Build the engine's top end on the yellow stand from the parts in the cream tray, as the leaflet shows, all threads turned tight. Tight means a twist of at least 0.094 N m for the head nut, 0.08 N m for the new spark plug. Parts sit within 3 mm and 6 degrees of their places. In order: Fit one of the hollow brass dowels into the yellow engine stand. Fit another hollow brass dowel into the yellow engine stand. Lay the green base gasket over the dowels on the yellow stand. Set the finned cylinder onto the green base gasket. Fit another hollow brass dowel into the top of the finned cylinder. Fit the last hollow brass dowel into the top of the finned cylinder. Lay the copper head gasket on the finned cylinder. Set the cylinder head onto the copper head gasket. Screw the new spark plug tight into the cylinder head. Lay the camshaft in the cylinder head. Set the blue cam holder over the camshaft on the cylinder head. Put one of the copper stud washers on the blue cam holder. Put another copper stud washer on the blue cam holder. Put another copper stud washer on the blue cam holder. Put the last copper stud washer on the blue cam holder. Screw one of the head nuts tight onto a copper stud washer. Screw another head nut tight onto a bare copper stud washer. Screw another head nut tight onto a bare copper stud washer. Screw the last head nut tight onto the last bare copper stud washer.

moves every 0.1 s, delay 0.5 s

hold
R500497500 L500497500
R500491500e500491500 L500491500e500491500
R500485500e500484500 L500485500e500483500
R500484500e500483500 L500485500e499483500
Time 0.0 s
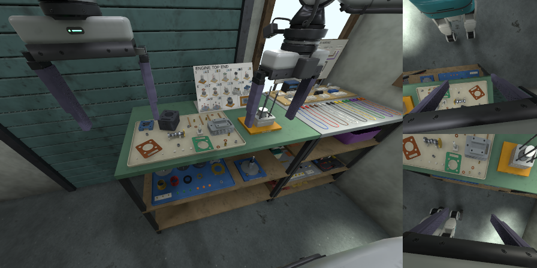C540 R549557333500600500596500528128e608496286 L457544314500600500404500472128e409489257 E484540

R500491500e500490500 L500491500e499490500
L500497500
R500500500
hold
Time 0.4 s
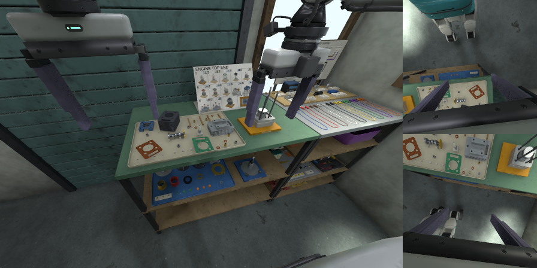C540 R549556333500600500596500528128e608497285 L458544313500600500404500472128e410490257 E484540

L500499500
hold
B500500498
B500500492
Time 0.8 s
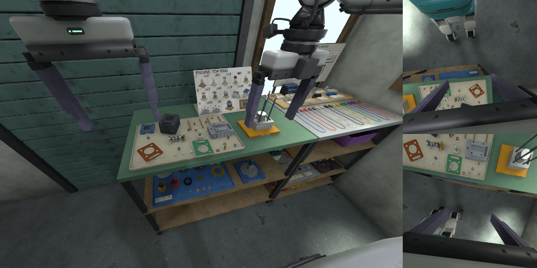C540 R549557333500600500596500528128e608495286 L457544313500600500404500472128e409489257 E484540

B500500483
B500500474
R501500500 L501500500 B500500466
B500500458
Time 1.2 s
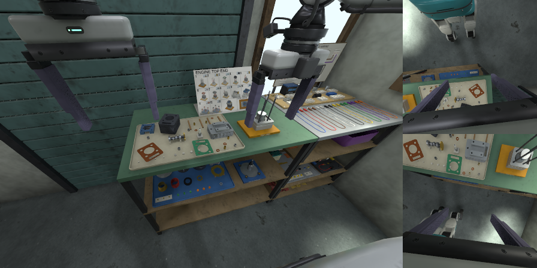C540 R549557333500600500596500528128e608495286 L457544313500600500404500472128e409489257 E484540

R501500500 L501500500 B500500450
B500500443
R501500499 B500500438
B500500433
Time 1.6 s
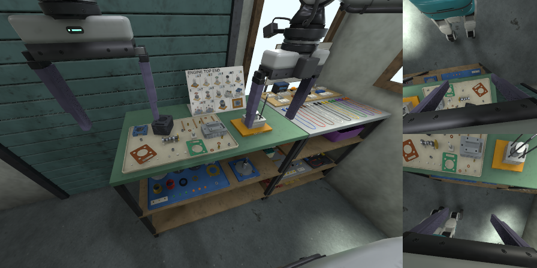C540 R549557333500600500596500528128e607495287 L457544314500600500404500472128e409489256 E484540

B500500428
B500500424
R501500500 L501500501 B500500421
B500500420
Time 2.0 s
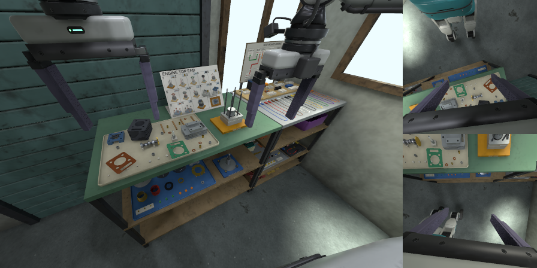C540 R550557333500600500596500528128e606496288 L458544313500600500404500472128e409489255 E484540

B500500420
B500500420
B500500421
B500500423
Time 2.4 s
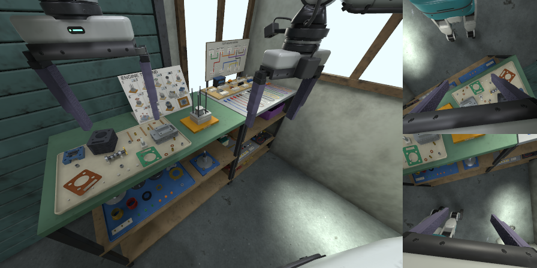C540 R550557332500600500596500528128e606496288 L458544314500600500404500472128e408489254 E484540

B500500427
B500500431
R499500500 B500500437
B500500442
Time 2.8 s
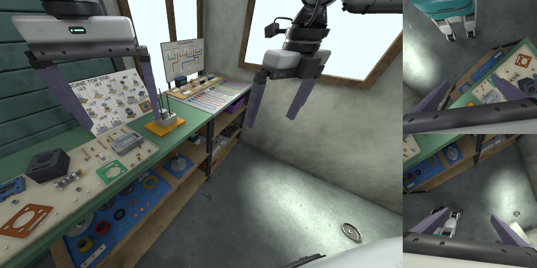C540 R550557332500600500596500528128e606496288 L458544314500600500404500472128e409489254 E484540

L499500499 B500500449
B500500456
B500500464
R499500500 B500500472
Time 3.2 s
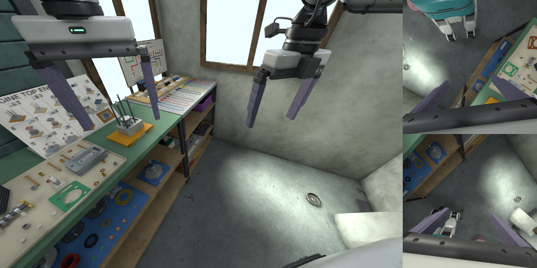C540 R550557332500600500596500528128e606496288 L458544314500600500404500472128e409489255 E484540

B500500481
L499500500 B500500489
R499500500 B502500496
B509500500
